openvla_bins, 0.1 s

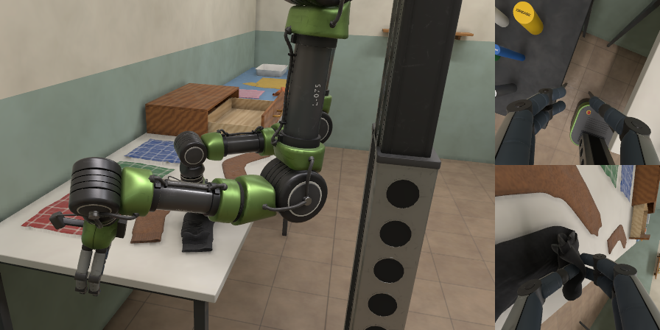R -140 101 1250, 6 34 94, 10 -94 33, 0, tips 0 -5 140, 12 11 145, -12 11 145. L -285 211 777, -24 90 35, -3 -37 93, 34, tips 0 26 145, 12 -25 147, -12 -25 147. Base. Camera 642, 3 -93 -37

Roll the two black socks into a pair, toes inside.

126 133 123 133 119 124 0 128 128 128 128 128 128 128 128 128 128 128 128 128 128 128 69 128 128 128 128 128 128 128 128 128 128 128 128
